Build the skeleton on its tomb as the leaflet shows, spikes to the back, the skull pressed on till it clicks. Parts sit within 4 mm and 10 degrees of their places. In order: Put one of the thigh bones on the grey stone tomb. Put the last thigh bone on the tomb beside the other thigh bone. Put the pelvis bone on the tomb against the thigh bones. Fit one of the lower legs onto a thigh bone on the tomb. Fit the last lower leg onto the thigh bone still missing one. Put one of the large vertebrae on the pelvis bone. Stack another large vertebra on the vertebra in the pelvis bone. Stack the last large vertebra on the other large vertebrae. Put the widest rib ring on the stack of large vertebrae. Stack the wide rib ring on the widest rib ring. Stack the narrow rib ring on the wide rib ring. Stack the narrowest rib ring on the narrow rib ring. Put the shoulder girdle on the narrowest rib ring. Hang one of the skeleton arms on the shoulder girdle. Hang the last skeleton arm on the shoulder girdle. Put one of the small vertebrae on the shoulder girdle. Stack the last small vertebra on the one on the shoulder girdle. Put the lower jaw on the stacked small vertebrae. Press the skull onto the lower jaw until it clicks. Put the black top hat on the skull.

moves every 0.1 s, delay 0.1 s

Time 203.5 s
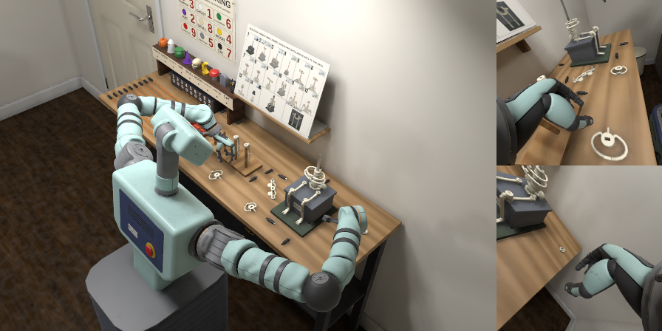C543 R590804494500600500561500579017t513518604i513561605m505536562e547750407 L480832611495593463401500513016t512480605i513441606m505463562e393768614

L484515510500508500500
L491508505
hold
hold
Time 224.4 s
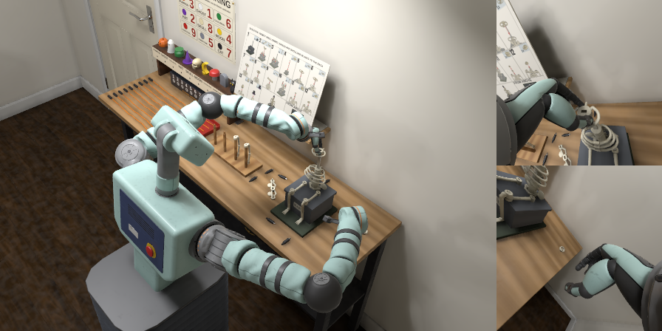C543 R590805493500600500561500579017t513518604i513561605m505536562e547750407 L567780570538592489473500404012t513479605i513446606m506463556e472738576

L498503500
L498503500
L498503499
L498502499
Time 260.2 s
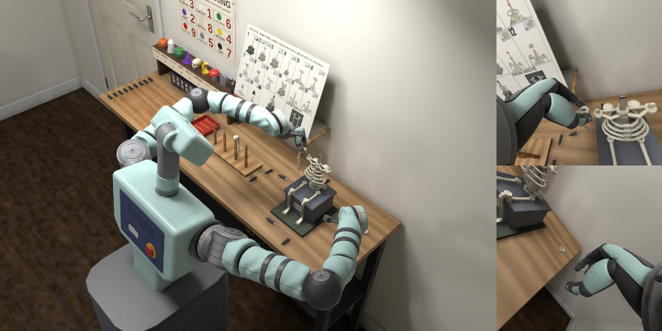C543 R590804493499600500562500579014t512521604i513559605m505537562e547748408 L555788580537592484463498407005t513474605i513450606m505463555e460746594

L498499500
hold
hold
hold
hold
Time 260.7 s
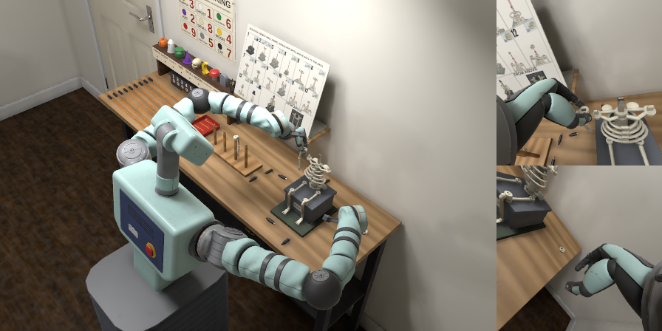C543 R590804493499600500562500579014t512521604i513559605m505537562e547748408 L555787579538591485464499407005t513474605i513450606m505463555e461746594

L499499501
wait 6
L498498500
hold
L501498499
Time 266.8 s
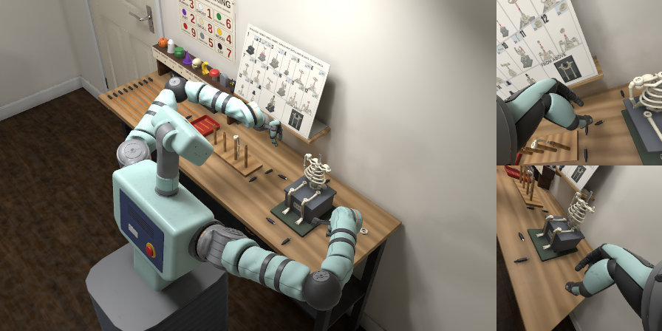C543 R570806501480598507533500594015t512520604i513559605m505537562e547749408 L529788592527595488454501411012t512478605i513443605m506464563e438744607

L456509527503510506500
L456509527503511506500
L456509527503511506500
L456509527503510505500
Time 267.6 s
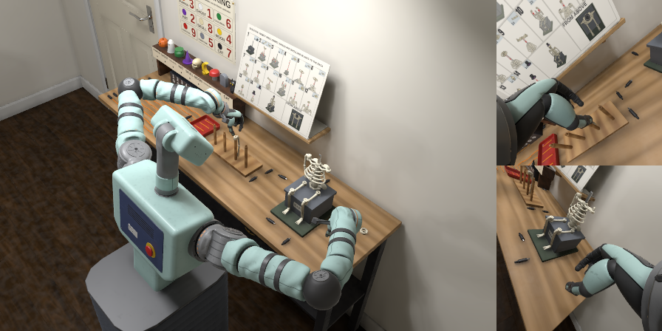C543 R570806501480598507533500594015t512520604i513559605m505537562e547749408 L490797617508599492428501431012t512478605i513443605m506464563e395749612

L457509526504509504500
L459508525503508503500
L462507523503508503500
L470506518503506502500
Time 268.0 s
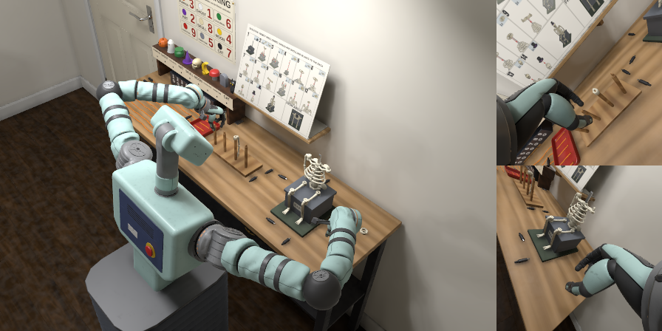C543 R570806501480598507533500594015t512520604i513559605m505537562e547749408 L472802629503600497419501442012t512478605i513443605m506464563e378748606

L480504512502503502500
L489501506
L497499501500501500500
hold
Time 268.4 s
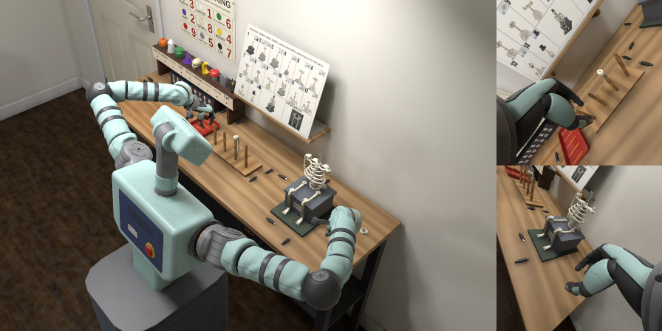C543 R570806501480598507533500594015t512520604i513559605m505537562e547749408 L462804635500600500415500447012t512478605i513443605m506464563e372747602

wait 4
L500499499
hold
hold
hold
B501506503
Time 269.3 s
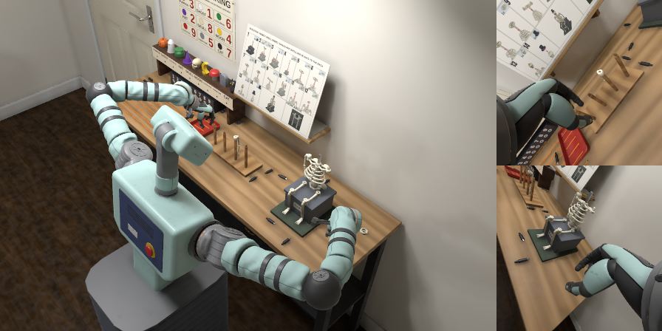C543 R570806501480598507533500594015t512520604i513559605m505537562e547749408 L462804635500600500415500447012t512478605i513443605m506464563e372747602

B502516509
B504526515
B505536521
B506545526
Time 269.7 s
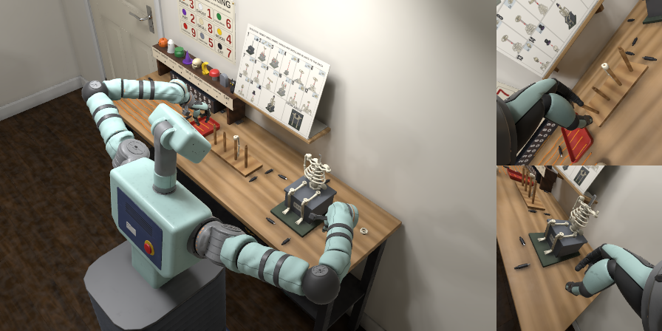C543 R567806509480598507531499595015t512520604i513559605m505537562e546749416 L456804640500600500417500445012t512478605i513443605m506464563e365747606

L497500501 B507552530
B507558533
B508562535
B508564536
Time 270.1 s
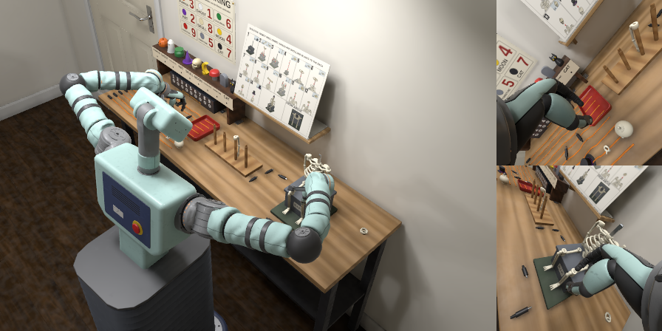C543 R550806540480598505522500598015t512520604i513559605m505537562e538749445 L427805660500600500422500438012t512478605i513443605m506464563e341747617

B508564536
B508562535
B507557533
B506552530
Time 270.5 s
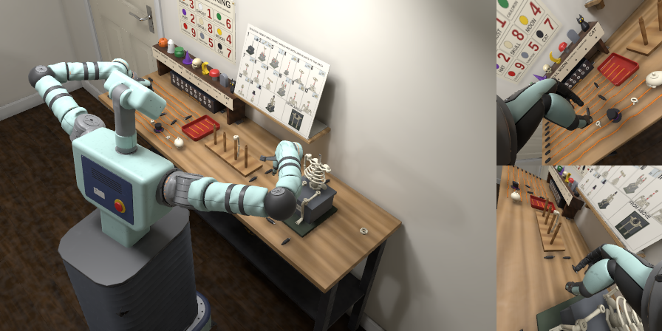C543 R525806576479598502511500599015t512520604i513559605m505537562e524749479 L390805682501600500429500429012t512478605i513443605m506464563e310747629

B506544525
B505535520
B503525515
B502514508
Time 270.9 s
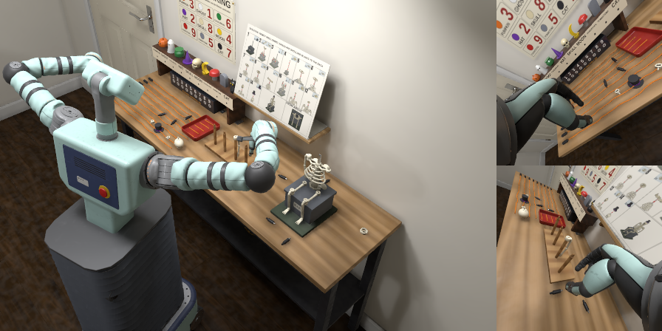C543 R505805599480598501503500600015t512520604i513559605m505537562e512749503 L362805694501600500435500424012t512478605i513443605m506464563e287747635

hold
hold
hold
hold
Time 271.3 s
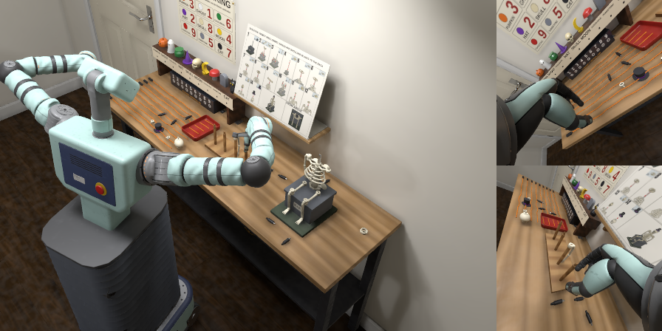C543 R502806602479598500502500600015t512520604i513559605m505537562e510749507 L358804695500600500436500423012t512478605i513443605m506464563e283747636

hold
hold
hold
hold
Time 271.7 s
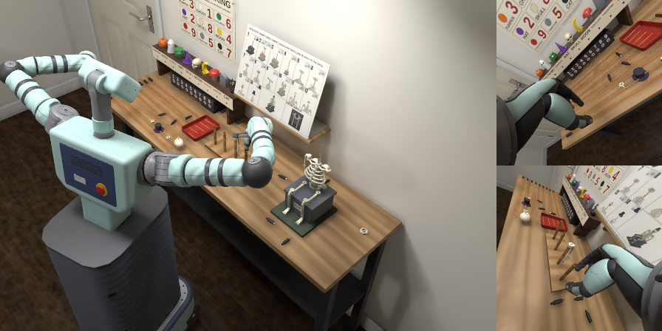C543 R502806603479598500501500600015t512520604i513559605m505537562e510749507 L358805695500600500436500423012t512478605i513443605m506464563e283747636

R500499506500498501500
R498500516500496503500
R497500526500493505500
R497500532500490506500
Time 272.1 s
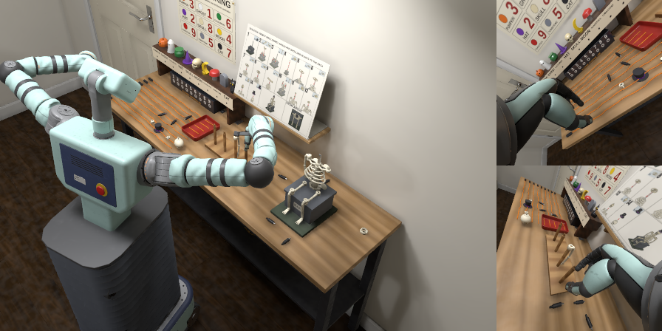C543 R502806606477597500498500600015t512520604i513559605m505537562e512752511 L358804695500600500436500423012t512478605i513443605m506464563e283747636

R496501535500489507500
R496501536499489507500
R496500535499489507500
R496500532499490506500
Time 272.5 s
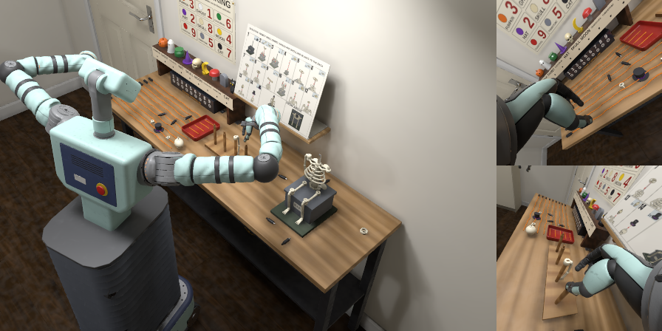C543 R501807621467594493482500598015t512520604i513559605m505537562e517764529 L358804695500600500436500423012t512478605i513443605m506464563e283747636

R496500525500493504500
R497499517500496502500
R499498508
hold
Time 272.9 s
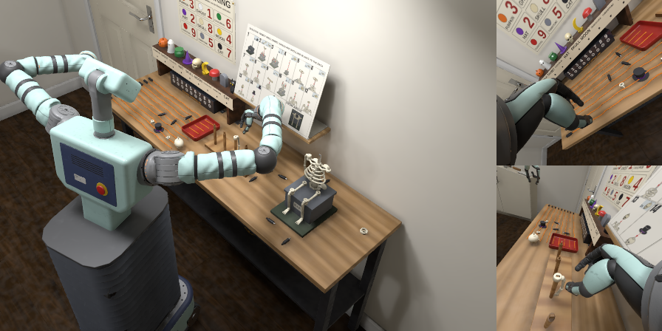C543 R499807633461591488470500595015t512520604i513559605m505537562e516770544 L358805695500600500436500423012t512478605i513443605m506464563e283747636

hold
R500499498500500500500
hold
hold
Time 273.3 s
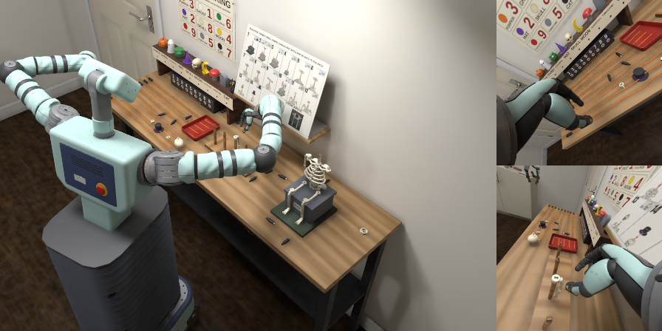C543 R499807634461591488470500595015t512520604i513559605m505537562e516770545 L358804695500600500436500423012t512478605i513443605m506464563e283747636

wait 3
R500499498
hold
hold
R500498499
hold
hold
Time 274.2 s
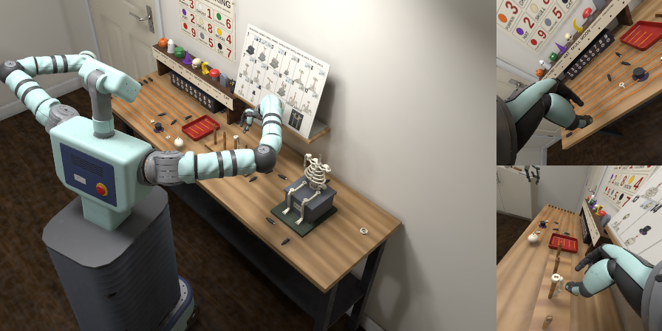C543 R499807633461591488470500595015t512520604i513559605m505537562e516770545 L358804695500600500436500423012t512478605i513443605m506464563e283747636

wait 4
R493503497
R486507495
R484510494501501500500
R485512494
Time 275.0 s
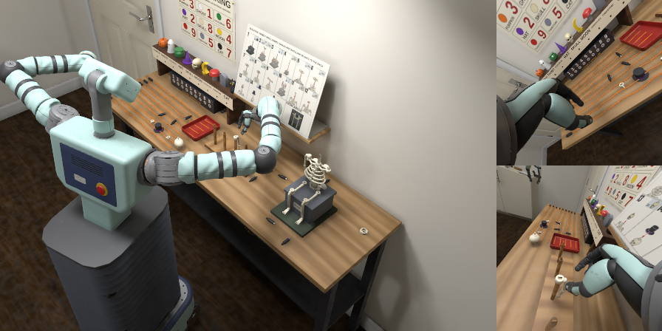C543 R496809633462591488470500595015t512520604i513559605m505537562e516770544 L358804695500600500436500423012t512478605i513443605m506464563e283747636

R490511495
R496510497
R499509498
R499508499
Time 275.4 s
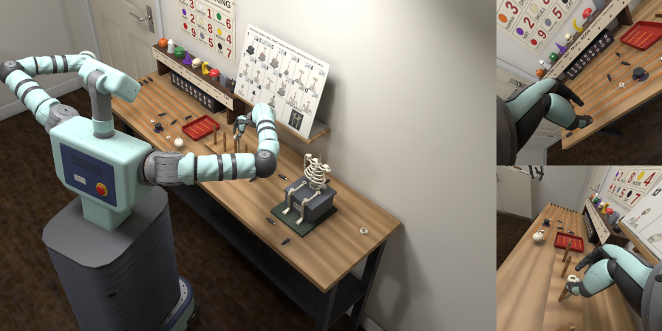C543 R492814631461592489471499596015t512520604i513559605m505537562e516773541 L358804695500600500436500423012t512478605i513443605m506464563e283747636

hold
hold
Rt500502500i499499500
R500499499t501505500i500497500
R500499499i500496500
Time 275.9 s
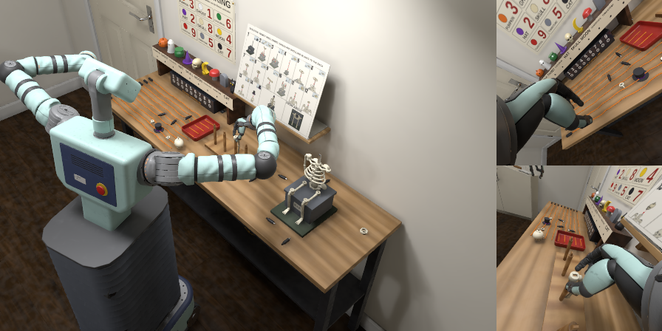C543 R492817631461591489471499596014t512520604i513558605m505537562e516774541 L358804695500600500436500423012t512478605i513443605m506464563e283747636

Rt500504500
Rt500503500i500496500
Rt500503500i500496500
Rt500499500
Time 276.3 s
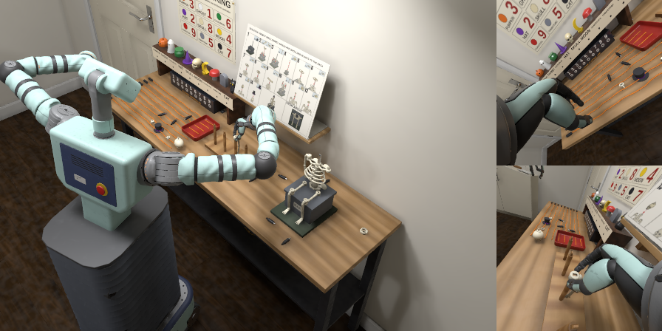C543 R492817631461591489471499596008t513525604i513555605m505537562e516774541 L358804695500600500436500423012t512478605i513443605m506464563e283747636

Ri500496500
Rt500501500i499500500
Rt500506499i500497499m500500499
Rt501508498i501495498m500500497
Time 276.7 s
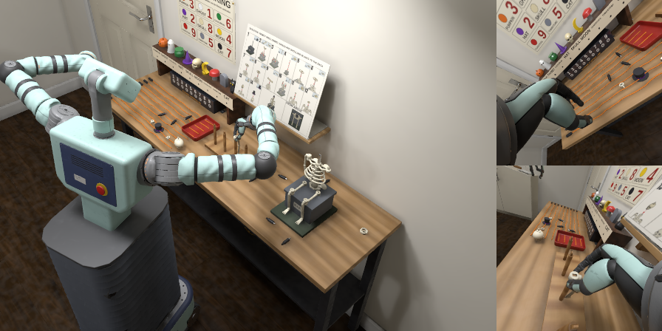C543 R492817631461591489471499596007t513524604i513551605m505537562e516774541 L358804695500600500436500423012t512478605i513443605m506464563e283747636

Ri501494498
Rm500500497
Rt500506499m500500497
hold
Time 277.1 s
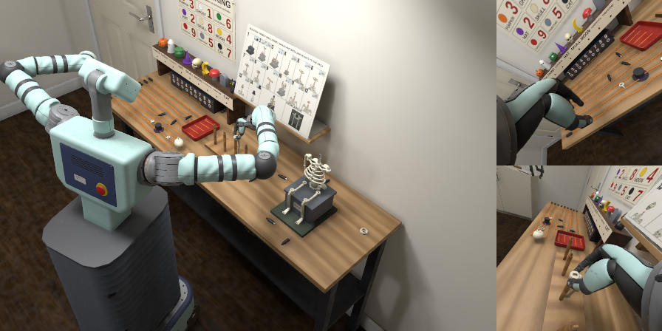C543 R492817631461591489471499596005t513527604i513551605m505537559e516774541 L358804695500600500436500423012t512478605i513443605m506464563e283747636

R500497499m500500497
R500489499500501500500
R501481500500502500500e501488501
R505477504500505500500
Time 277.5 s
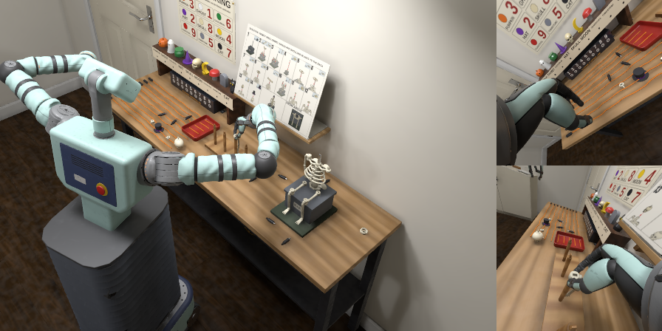C543 R492813631461591489472500596005t513527605i513551605m506537555e516771541 L358804695500600500436500423012t512478605i513443605m506464563e283747636

R508473507500508500500m500501499
R508466506500511500500
R506460503500513500500
R503455500500515500500
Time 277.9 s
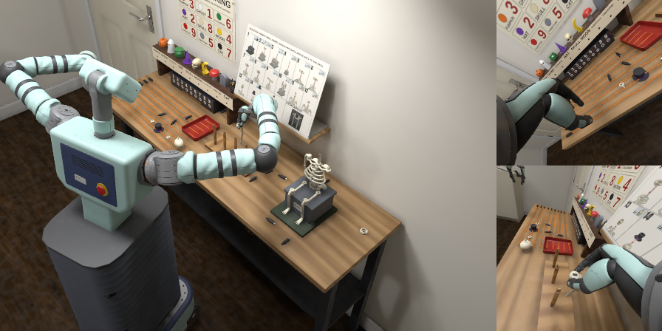C543 R496799634460591495488500599005t513527605i513551605m506538555e516764540 L358804695500600500436500423012t512478605i513443605m506464563e283747636

R501451499500517500500
R501451497500518499500
R502453495500518499500
R505458491500517500500
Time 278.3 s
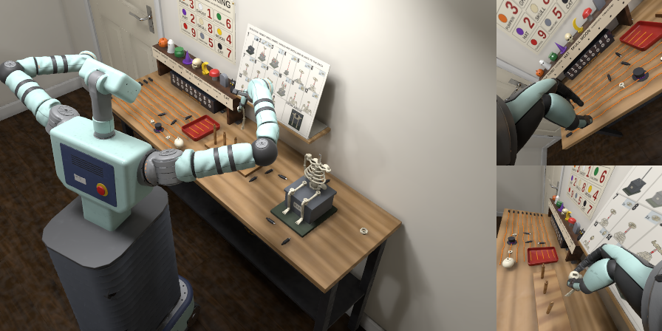C543 R496778634461592506515500599005t513527605i513551605m506538555e515752536 L358804695500600500436500423012t512478605i513443605m506464563e283747636

R509464487500515500500
R513470481500515500500
R517475475500516500500
R520481470500516500500
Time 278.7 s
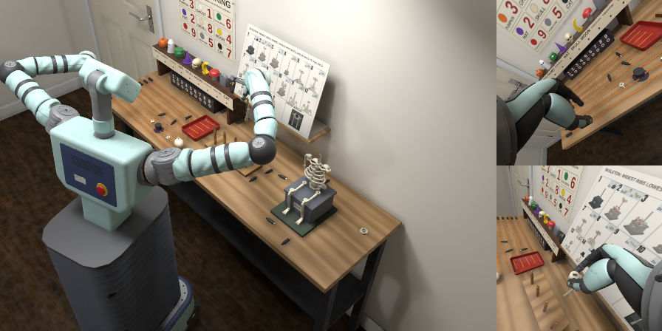C543 R502764626463592516539500592005t513527605i513551605m506538555e514746526 L358805695500600500436500423012t512478605i513443605m506464563e283747636

R523485467500517500500
R525490466500518500500
R526494465500518500500
R526497464499518499500
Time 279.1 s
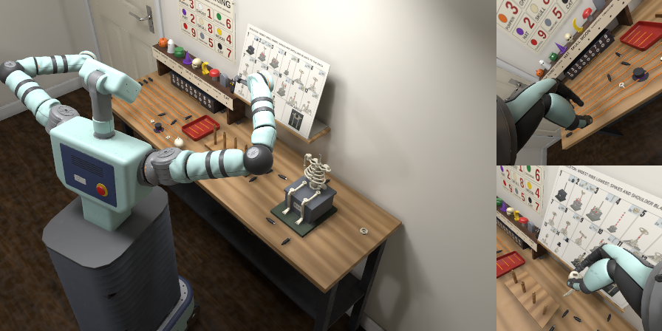C543 R514760612469591526563499578005t513527605i513551605m506538555e510743511 L358804695500600500436500423012t512478605i513443605m506464563e283747636

R526499463499517499500
R527499463499517500500
R527498462499518500500
R528498460499518500500
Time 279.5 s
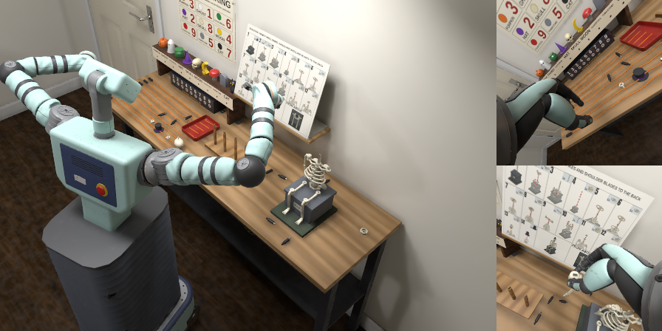C543 R524760598476592532580500560005t513527605i513551605m506538555e505742500 L358804695500600500436500423012t512478605i513443605m506464563e283748636

R530499459499518500500
R530499459499518499500e486499479
R530499459500516499500
R531501459500511500500
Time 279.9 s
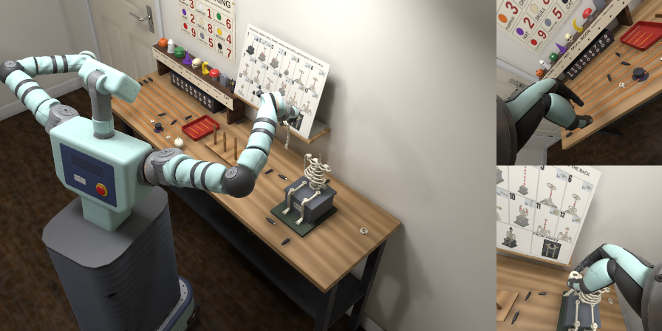C543 R538760580486592537593499536005t513527605i513551605m506538555e497740489 L358804695500600500436500423012t512478605i513443605m506464563e283747636

R532503461499505500500
R533507465
R532512470t502507498
R530515476500501499500e502506499
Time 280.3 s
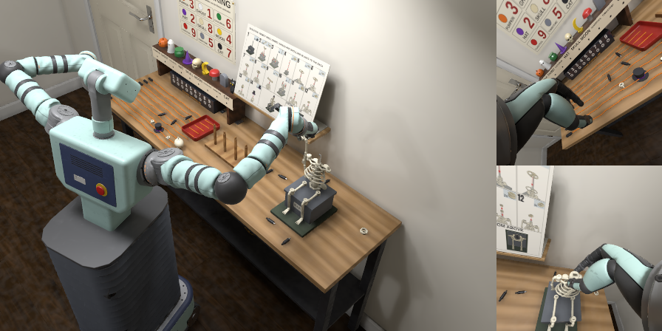C543 R555764562488592538595500530005t513527605i513551605m506538555e492741482 L358804695500600500436500423012t512478605i513443605m506464563e283747636

R529519481
R528524486
R528528490
R526531496t500506498
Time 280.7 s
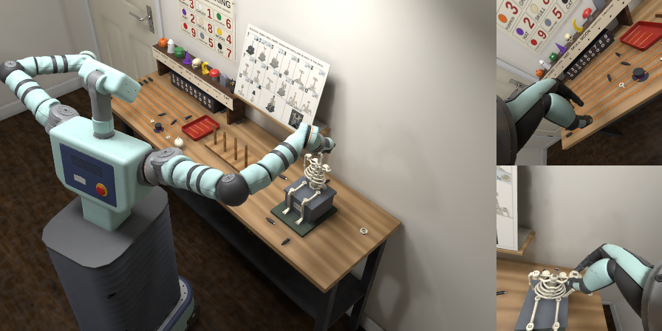C543 R566773556489592538596500529005t514527604i513551605m506538555e493742483 L358804695500600500436500423012t512478605i513443605m506464563e283747636

R524532500
R518526501
R511517501
R504507501
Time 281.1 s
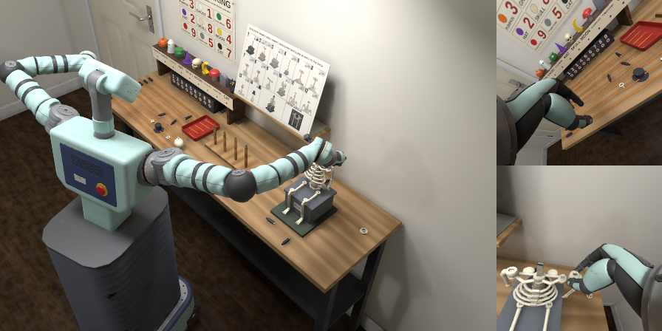C543 R576786555489592538596500529005t514527604i513551605m506538555e498744488 L358804695500600500436500423012t512478605i513443605m506464563e283747636

hold
hold
hold
R499499500
hold
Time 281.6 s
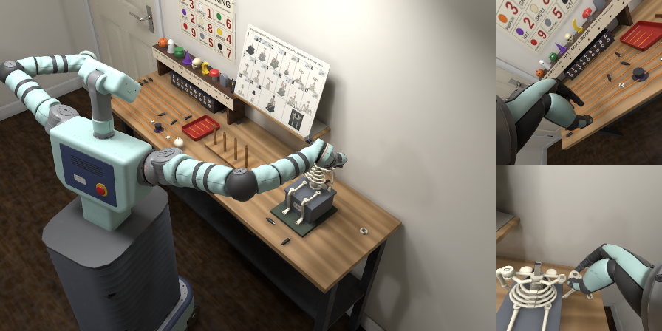C543 R577788556489592538596499529005t514527604i513551605m506538555e499744489 L358804695500600500436500423012t512478605i513443605m506464563e283747636

hold
R499498499
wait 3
R497498505498500498500
R495499511497499497500
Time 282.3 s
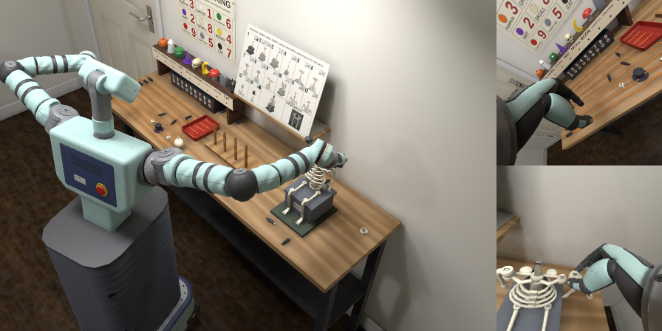C543 R577788556489592538596499529005t514527604i513551605m506538555e499744489 L358804695500600500436500423012t512478605i513443605m506464563e283747636

R495499510498499497500
R496500507498500498500
R497501503499500499500
R498503500t499506499
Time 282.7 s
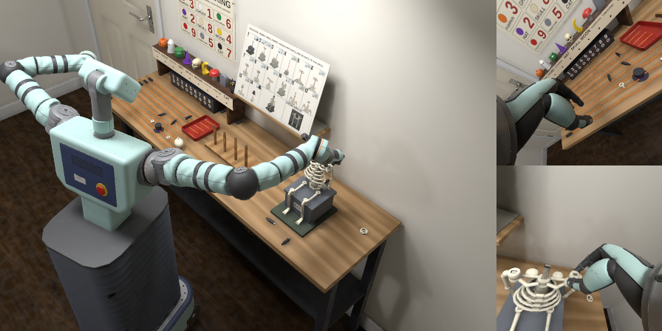C543 R576788560493594534595497530005t513527604i513551605m506538555e500743490 L358804695500600500436500423012t512478605i513443605m506464563e283747636

R499503499
R500503499
R499503499
R499503499
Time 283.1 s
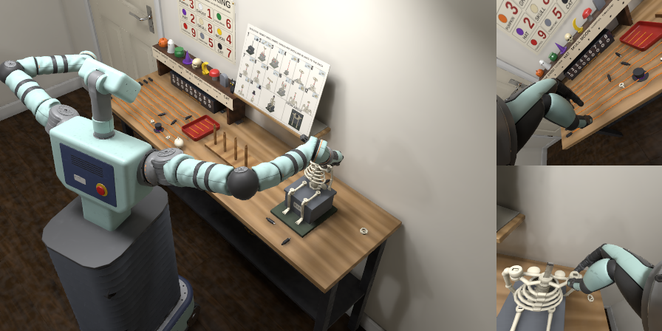C543 R575790560493594534595497530005t512527605i513551605m506538555e500744490 L358804695500600500436500423012t512478605i513443605m506464563e283747636

hold
hold
R499499500
hold
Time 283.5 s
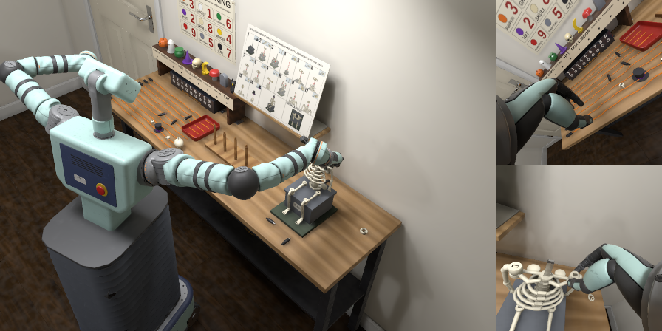C543 R575792560493594534595497530005t512527605i513551605m506538555e500744491 L358804695500600500436500423012t512478605i513443605m506464563e283747636

hold
R499501499
R499503500500501500500
R499502500500503500500
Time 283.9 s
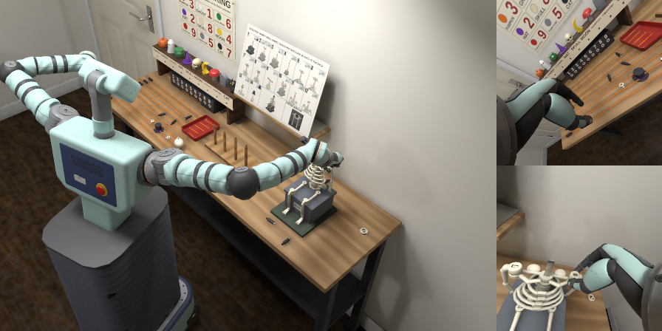C543 R575792560493594534595497530005t512527605i513551605m506538555e500744491 L358804695500600500436500423012t512478605i513443605m506464563e283747636

R499500500500505500500
R499499499500506500500
R499499499500506499500
hold
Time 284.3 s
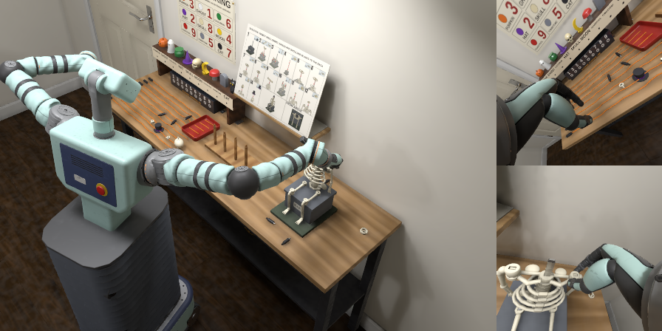C543 R576793560495594534597497522005t512527605i513551605m506538555e500743491 L358804695500600500436500423012t512478605i513443605m506464563e283747636

R499498500500501500500t502506498
hold
hold
hold
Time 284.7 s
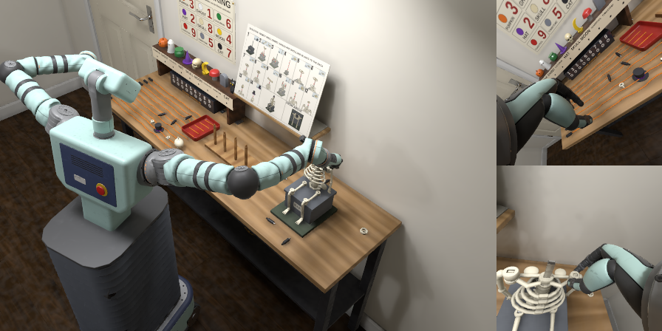C543 R576793561496594534598496520005t513527604i513551605m506538555e500743491 L358804695500600500436500423012t512478605i513443605m506464563e283747636

hold
R498498499
R497499500
R498499500
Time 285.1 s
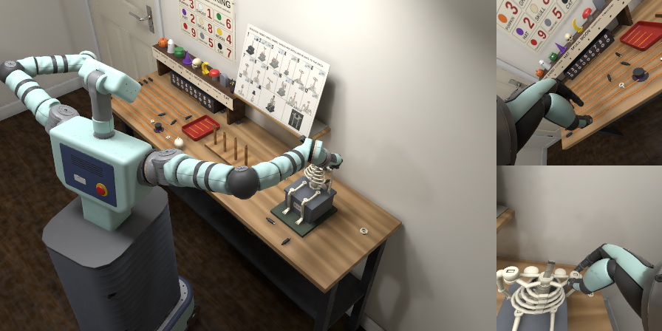C543 R576793560496594534598496520005t513527604i513551605m506538555e500743491 L358804695500600500436500423012t512478605i513443605m506464563e283747636

hold
hold
Rt501504499i501496499
Rt500501500i500499500
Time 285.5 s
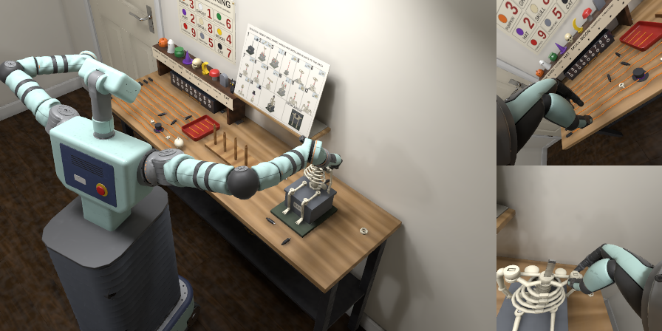C543 R575794560496594534598496520005t513527604i513552605m506538555e500743491 L358804695500600500436500423012t512478605i513443605m506464563e283747636

Rt500499500i500501500
Rt500498500i500501500
Rt500498500i500502500
Rt500497500i500502500
